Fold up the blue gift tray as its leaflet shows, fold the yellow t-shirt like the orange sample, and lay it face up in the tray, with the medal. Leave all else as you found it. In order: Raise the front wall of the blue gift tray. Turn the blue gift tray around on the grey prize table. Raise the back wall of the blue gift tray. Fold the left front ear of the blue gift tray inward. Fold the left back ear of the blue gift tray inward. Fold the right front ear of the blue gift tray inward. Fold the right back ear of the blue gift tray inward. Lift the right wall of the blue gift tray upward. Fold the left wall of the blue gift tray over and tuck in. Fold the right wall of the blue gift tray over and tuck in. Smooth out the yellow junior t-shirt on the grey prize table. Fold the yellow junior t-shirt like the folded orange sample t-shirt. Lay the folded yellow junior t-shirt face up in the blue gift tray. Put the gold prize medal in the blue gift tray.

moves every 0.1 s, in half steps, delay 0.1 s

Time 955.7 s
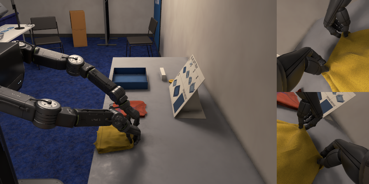C528 R492694489500600500590500544001t514531605i518545606m508545606r489538602l477540592e410624443 L491694519500600500408500540000t515468605i519455606m507456606r490462602l477460592e410622564

hold
hold
R497498500500498500500 B501500500
B507500500
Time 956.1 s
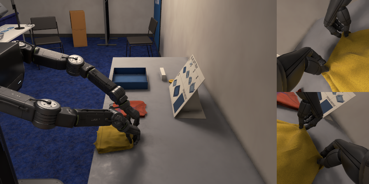C528 R492694489500600500590500544001t514531605i518545606m508545606r489538602l477540592e410624443 L491694519500600500408500540000t515468605i519455606m507456606r490462602l477460592e410622564

B518500501
B529500502
L503504500500500500500 B536500503
B536501503
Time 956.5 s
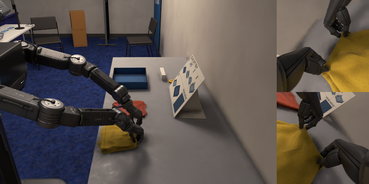C528 R500693490500600500589500545001t514531605i518545606m508545606r489538602l477540592e421624445 L500693520500600500408500539000t515468605i519455606m507456606r490462602l477460592e420622564

B529501502
L490492502 B517500501
hold
R486490498
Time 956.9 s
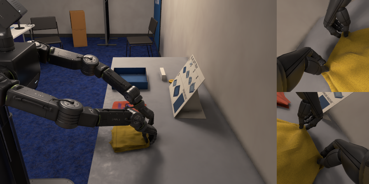C528 R512695492499600500589501546001t514531605i518545606m508545606r489538602l477540592e430624444 L511695522500600500408500539000t515468605i519455606m507456606r490462602l477460592e428621566

hold
hold
hold
hold
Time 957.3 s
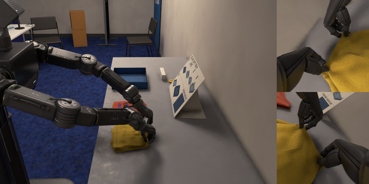C528 R510693491500600500589500546001t514531605i518545606m508545606r489538602l477540592e430624444 L510693521501600500408500539000t515468605i519456606m507456606r490462602l477460592e428622566

hold
hold
R494498501500502500500t504536479i498479489m497490494r500502500l499502500 L494498501500502500500t503462478i497522489m497511494r500498501l499499500
R494500501501504498500t501517492i499494497m496501498r499512502l497511502 Lt500481491i499506497m496499498r499492501l497490502
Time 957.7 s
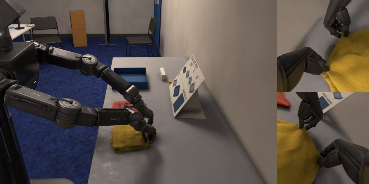C528 R511694491500600500589500546001t514531605i518545606m508545606r489538602l477540592e430624444 L510694521500600500408500539000t515468605i519455606m507456606r490462602l477460592e428622566

R497500500t499491500i500514500m496516500r498525502l498521502 L497500500500502500500t498508499i499486500m496483501r499477502l497479501
Rt499478500i500520499m497521500r500524500l501525500 Lt498522499i499480499m497478500r499474500l500475500
R499496502t499475500i500518498m498518499r501514499 L497496500t499526500i499479498m498482499r500480499
R499496502t499485500i500513499r502508498 L497496500t500517500m499490499r501490498l502491499
